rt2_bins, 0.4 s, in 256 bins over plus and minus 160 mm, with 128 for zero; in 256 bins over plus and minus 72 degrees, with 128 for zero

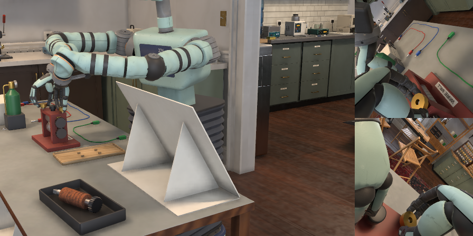R 588 -106 141, 1 0 -100, 91 -42 0, 22, tips 13 21 104, 18 56 105, 3 55 105. L 576 -1 141, 0 0 -100, 26 96 0, 21, tips 12 -21 104, 18 -56 106, 3 -54 105. Base. Camera 1456 1317 496, -73 -64 -25, -66 75 0

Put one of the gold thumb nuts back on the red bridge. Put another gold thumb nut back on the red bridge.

0 128 129 128 128 129 198 164 128 123 128 128 132 129 128 132 129 129 128 128 128 128 199 163 128 134 129 128 124 129 128 125 128 128 128 128
